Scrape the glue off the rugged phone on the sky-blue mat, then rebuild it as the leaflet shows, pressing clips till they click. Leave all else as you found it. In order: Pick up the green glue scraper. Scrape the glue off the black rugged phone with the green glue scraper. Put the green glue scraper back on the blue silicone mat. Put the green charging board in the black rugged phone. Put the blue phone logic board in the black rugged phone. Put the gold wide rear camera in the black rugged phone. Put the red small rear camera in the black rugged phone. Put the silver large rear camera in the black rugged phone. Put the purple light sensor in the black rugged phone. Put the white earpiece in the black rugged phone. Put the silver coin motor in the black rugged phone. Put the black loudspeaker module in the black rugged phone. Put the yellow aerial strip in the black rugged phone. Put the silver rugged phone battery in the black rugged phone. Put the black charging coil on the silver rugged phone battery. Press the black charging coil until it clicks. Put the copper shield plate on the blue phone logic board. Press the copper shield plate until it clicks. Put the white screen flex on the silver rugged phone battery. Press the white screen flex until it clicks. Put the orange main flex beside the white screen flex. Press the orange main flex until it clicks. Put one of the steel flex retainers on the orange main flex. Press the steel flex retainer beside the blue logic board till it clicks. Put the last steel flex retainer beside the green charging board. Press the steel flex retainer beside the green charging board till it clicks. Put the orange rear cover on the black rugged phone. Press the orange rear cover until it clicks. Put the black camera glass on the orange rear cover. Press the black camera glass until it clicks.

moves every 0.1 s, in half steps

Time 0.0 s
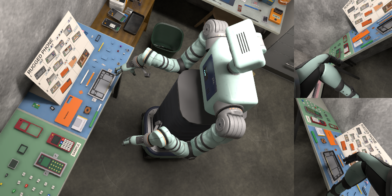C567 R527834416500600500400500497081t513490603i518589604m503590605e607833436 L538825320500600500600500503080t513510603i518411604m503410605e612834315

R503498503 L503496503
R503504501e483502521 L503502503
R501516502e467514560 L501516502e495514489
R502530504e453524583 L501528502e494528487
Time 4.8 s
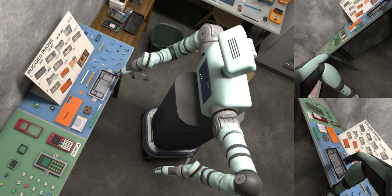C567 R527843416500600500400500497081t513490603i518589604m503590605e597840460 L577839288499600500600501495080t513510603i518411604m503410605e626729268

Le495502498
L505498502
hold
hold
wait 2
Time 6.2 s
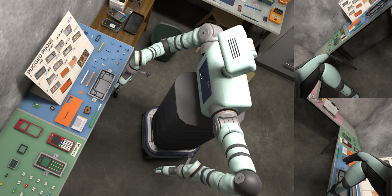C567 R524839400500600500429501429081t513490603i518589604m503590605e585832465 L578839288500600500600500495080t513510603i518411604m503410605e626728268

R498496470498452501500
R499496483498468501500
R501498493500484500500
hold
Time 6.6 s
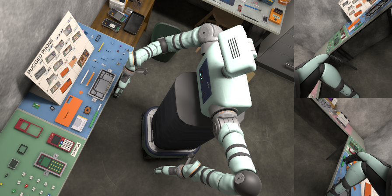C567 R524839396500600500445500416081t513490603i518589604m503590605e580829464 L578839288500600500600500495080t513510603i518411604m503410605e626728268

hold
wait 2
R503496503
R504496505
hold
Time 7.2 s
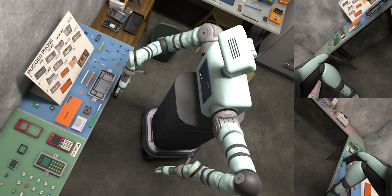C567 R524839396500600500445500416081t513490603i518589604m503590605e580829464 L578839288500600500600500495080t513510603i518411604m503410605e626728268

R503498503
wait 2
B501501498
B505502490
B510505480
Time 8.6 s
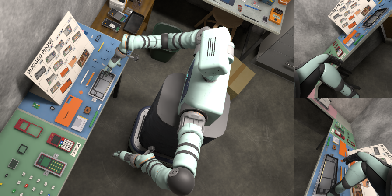C567 R508839426500600500420500440081t513490603i518589604m503590605e585829472 L523839307500600500592500462080t513510603i518411604m503410605e561728271

B539516421
L503496501 B538516422
B537516424
B536516426
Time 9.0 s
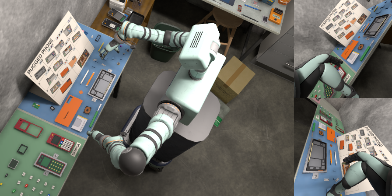C567 R505839447500600500409500457081t513490603i518589604m503590605e588828475 L495839327500600500582500443080t513510603i518411604m503410605e519729286

B534515431
B531514437
B528512444
B523510452
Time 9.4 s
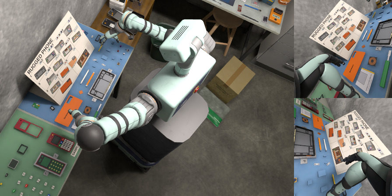C567 R504839469501600500402501479081t513490603i518589604m503590605e592828478 L467839354501600500568500426080t513510603i518411604m503410605e487729306

B518509461
B514507471
B509504482
B504502492
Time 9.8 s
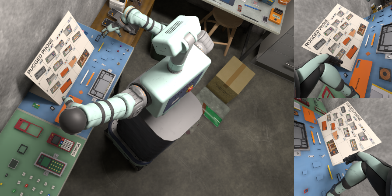C567 R506839478500600500401500488081t513490603i518589604m503590605e594828479 L458839368501600500560500420080t513510603i518411604m503410605e474729317

hold
hold
hold
hold
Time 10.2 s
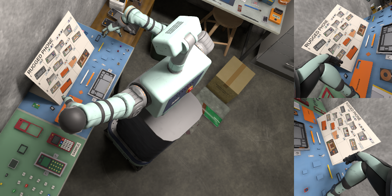C567 R507839478500600500401500488081t513490603i518589604m503590605e594828479 L459839368500600500560500420080t513510603i518411604m503410605e473729318

hold
hold
Ri499500500m500490501
Ri497500500m500463490
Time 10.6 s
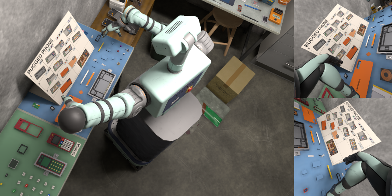C567 R506839479500600500401500488081t513490603i518589604m503587606e593828479 L458839368500600500560500420080t513510603i518411604m503410605e473729318

Ri496500500m501451469
Ri496500500m502464462
Rm501484471
hold
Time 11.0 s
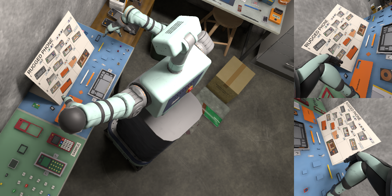C567 R506839479500600500401500488061t513490603i513588604m505538569e593828479 L458839368500600500560500420080t513510603i518411604m503410605e473729318

Rm500498494
Rm500499496
R502498495500498500500t500504501i500495501 L504496498500504500500t500495501i500505501m500505500
R503504486500492500500 L506496499500514500500t500490501i500510501m500511500
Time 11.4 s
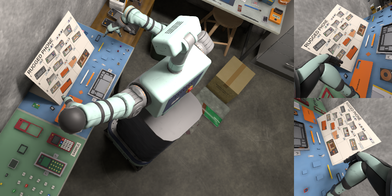C567 R506839478500600500401500488058t513490604i513586605m505536563e593828479 L458839368500600500559500419080t513509604i518412605m503412605e473729317

R503512471500484500500t500505501i500495500 L509496500500528500500t500489501i500512501m500512500
R501522452500472500500t500506499i500499499 L513496499500548500500t500488500i500511500m500512500
R500526445500468500500t500506498i500501498 L514496498500554500500t500489500i500511500m500512500
R501524458498476501500t500506495 L514498496500544500500t500489500i500511500m500512500e514526457
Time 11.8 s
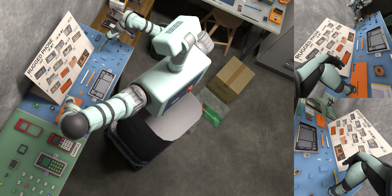C567 R506844469501600500405501470047t513498604i513579607m505536562e593830476 L460839368500600500532500405054t513495605i518428606m504427605e476731311

R503520471498484501500t500505494 L513500499498532501500t500488500i500511500m500512500e510524467
R503518477500486500500t500504494i500498494 L509500500499518503500t500489500i500511500m500511500e504516483
R501518478501486502500t500505493i500496494 Lt500491500i500506500m500505500
R502512484501490502500t500505493i500496494 Lt500497500i500504500m500503500
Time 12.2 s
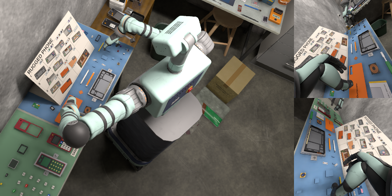C567 R506849463500600500409500459039t513505596i513576601m505536562e593832474 L462839368500600500518500402029t513482605i518440606m504440605e477735307

Rt500505495i500497494 Li500503500
Rt500504497i500496494 Lt500492498i500507498m500505499
Rt500505498i500496494 Lt500499500i500500499m500501500
Ri500496496 Li500498500
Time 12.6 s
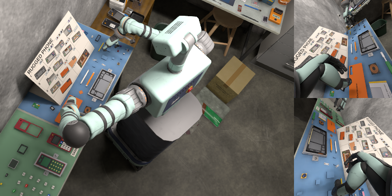C567 R506849463500600500409500457031t513510591i513571594m505536562e593832473 L462840368500600500517500402021t513478604i518445605m504443605e477735307

Rt500505500i500496498
Rt500505500i500496499 Lt500501500
Ri500495500 L504494500
Rt500502500i500495500 L504492500
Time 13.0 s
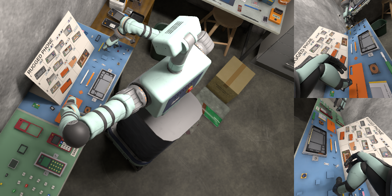C567 R506849463500600500409500458022t513517591i513566591m505536562e593832473 L462839368500600500517500402025t513479604i518442605m504442605e477734307

Ri500495500 L504494500
Ri501495500
Rt500496500i501495500
Ri501495500
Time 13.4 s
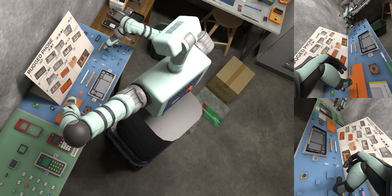C567 R506849463500600500409500458019t513517591i514559591m505536562e593832473 L462839368500600500517500402025t513479604i518442605m504442605e477734307

Rt500496500i500495500
Ri500495500
Ri500495500
Ri501495500
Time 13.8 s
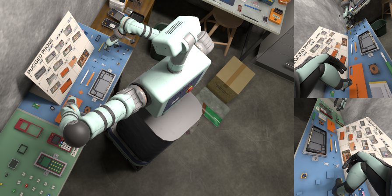C567 R506849463500600500409500458020t513513591i515554592m505536562e593832473 L462839368500600500517500402025t513479604i518442605m504442605e477734307

Ri501495500
Ri501495500
Ri500495500
Ri500495500
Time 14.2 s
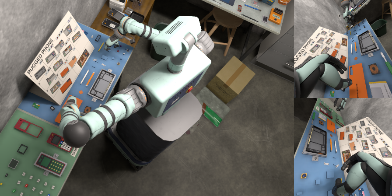C567 R506849463500600500409500458017t513513591i516548592m505536562e593832473 L462839368500600500517500402025t513479604i518442605m504442605e477734307

Ri500495500
Rt500503500i500498499
Rt501514497i502490493m500501498
Rt500504500i500498500m500501500
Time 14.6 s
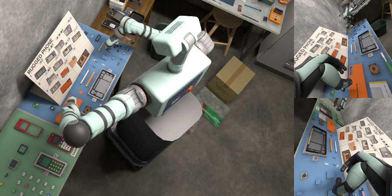C567 R506849463500600500409500458013t513515591i516544591m505536562e593832473 L462839368500600500517500402025t513479604i518442605m504442605e477734307

Rt501504500
Rt501503501
hold
Rt500505500
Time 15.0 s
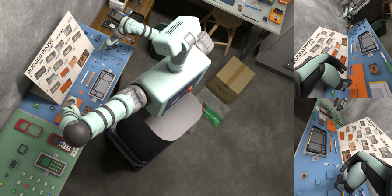C567 R506849463500600500409500458004t515523591i516542592m505537562e593832473 L462839368500600500517500402025t513479604i518442605m504442605e477734307

Rt500505500
Rt500505500 L495496493497500503500e511512480
Rt500506500 L494496492497502503500e523532457
Rt500506500 L507498501502508499500e520542456
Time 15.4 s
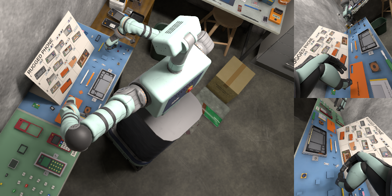C567 R506849463500600500409500458000t515529591i516542592m505537562e593832473 L461839367498600498517499402025t513479604i518442605m504442605e480737303

Rt500506500 L516498506503512497500e511534471
Rt500505500 L511496504499512498500
Rt501504498i501496498 L507496501498522501500
Rt501507495i502493495m500500497 L513498499500542500500
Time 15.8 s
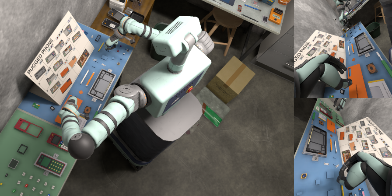C567 R506849462500600500409500458000t514534591i516543592m505537562e593832473 L463839368500600499509499400025t513479604i518442605m504442605e481743298

Rt501502498i501497498 L519496498500560500500
Rt500502499 L522496495500568500500
Rt500501499m500500497 L527498493500570500500
Ri500498499 L533500495500570500500
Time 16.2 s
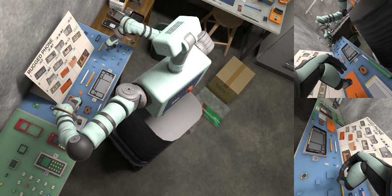C567 R506849463500600500409500458000t515533591i517542591m505537559e593832473 L467839367500600500459500409025t513479604i518442605m504442605e479747298

Ri500499499 L539508494500570500500
L543518493500568500500
L544530490500568500500
L544542490500568500500
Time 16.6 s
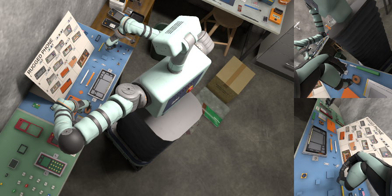C567 R506849463500600500409500458000t514533590i516542591m505537557e593832473 L475842365500600500423500437025t513479604i518442605m504442605e471749305

L540548491500570500500
L536550493498570501500
L531552495498568501500
L526552495500568500500
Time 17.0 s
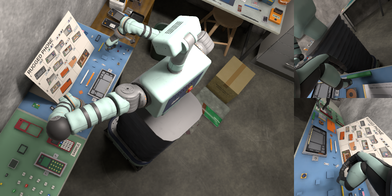C567 R506849463500600500409500458000t514533590i517542591m505537557e593832473 L483856363500600500400500491025t513479604i518442605m504442605e458756319

L522552495500562500500e455538578
L518550497501554502500e464536579
L511546500501540502500e474536561
Ri500498499 L508540499498522501500e484536544
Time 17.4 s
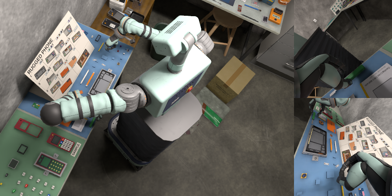C567 R506849463500600500409500458000t514533590i517542591m505537557e593832473 L487867363500600500405500532025t513479604i518442605m504442605e450764334

L506530498498510501500e491528526
L504518498
L503508501
hold
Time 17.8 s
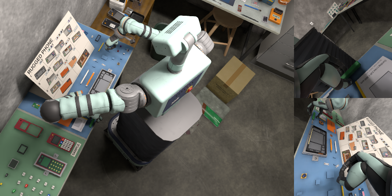C567 R506849463500600500409500458000t514533590i516542591m505537557e593832473 L487873362500600500407500536024t513479604i518442605m504442605e449769338

hold
L502498499t499500500m500501500
Lt499495500i500504500m500505500
hold
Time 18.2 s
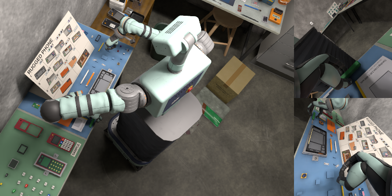C567 R506849463500600500409500458000t514533590i516542591m505537557e593832473 L487873362500600500407500536021t513478605i518444605m504445605e449768338

Li500505500m500505500
Lt500495500i500505500m500501500
Lt500495500i500505500
Lt500495500i500505500m500500499
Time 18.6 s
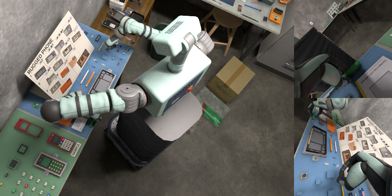C567 R506849463500600500409500458000t514533590i516542591m505537557e593832473 L487872362500600500407500536014t513475605i518450605m504445606e449768338

Lt500494500i500505500
Li500502500
Lt501488496i500507497m500504499
Lt502478491i499513494m500507498
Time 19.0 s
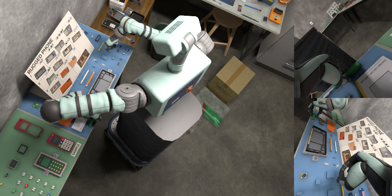C567 R506849463500600500409500458000t514533590i516542591m505537557e593832473 L487872363500600500407500536010t513472605i518451605m504448605e449768338

Lt503472487i499517492m500509497
Lt503475488i498518492
Lt504475488m500508497
Lt504474488
